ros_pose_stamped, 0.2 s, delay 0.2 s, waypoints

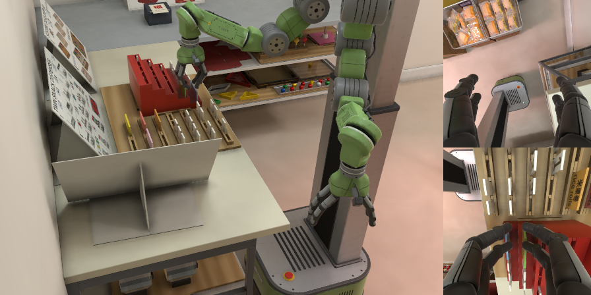R 433 -242 986, 0 -1 -100, 100 1 0, 16, tips 19 -16 147, 18 16 147, -18 16 147, -18 -16 146. L 244 507 971, 0 0 -100, 95 -32 0, 126, tips 18 74 147, 18 -74 147, -18 -74 147, -18 74 147. Base. Camera 840 1282 1872, -26 -76 -60, -95 32 2
right_pose: {position: {x: 0.4328, y: -0.2420, z: 0.9860}, orientation: {x: 0.704, y: 0.710, z: -0.001, w: 0.004}}
right_gripper: {position: 0.0156}
right_thumb: {thumb_x: 0.0187, thumb_y: -0.0156, thumb_z: 0.1466}
right_index: {index_x: 0.0184, index_y: 0.0160, index_z: 0.1470}
right_middle: {middle_x: -0.0184, middle_y: 0.0157, middle_z: 0.1466}
right_ring: {ring_x: -0.0184, ring_y: -0.0159, ring_z: 0.1464}
left_pose: {position: {x: 0.2438, y: 0.5067, z: 0.9710}, orientation: {x: -0.813, y: -0.583, z: -0.002, w: 0.000}}
left_gripper: {position: 0.1261}
left_thumb: {thumb_x: 0.0184, thumb_y: 0.0740, thumb_z: 0.1466}
left_index: {index_x: 0.0184, index_y: -0.0741, index_z: 0.1465}
left_middle: {middle_x: -0.0184, middle_y: -0.0741, middle_z: 0.1465}
left_ring: {ring_x: -0.0184, ring_y: 0.0741, ring_z: 0.1465}
base: {forward: 0.0000, left: 0.0000, turn_left: 0.000}

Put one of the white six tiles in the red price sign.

right_pose: {position: {x: 0.4197, y: -0.1980, z: 0.9327}, orientation: {x: 0.704, y: 0.710, z: 0.000, w: 0.001}}
right_gripper: {position: 0.0157}
right_thumb: {thumb_x: 0.0187, thumb_y: -0.0157, thumb_z: 0.1466}
right_index: {index_x: 0.0184, index_y: 0.0161, index_z: 0.1470}
right_middle: {middle_x: -0.0184, middle_y: 0.0158, middle_z: 0.1466}
right_ring: {ring_x: -0.0184, ring_y: -0.0160, ring_z: 0.1464}
left_pose: {position: {x: 0.2443, y: 0.5073, z: 0.9705}, orientation: {x: -0.814, y: -0.582, z: 0.001, w: -0.003}}
base: {forward: 0.0004, left: 0.0005, turn_left: 0.000}
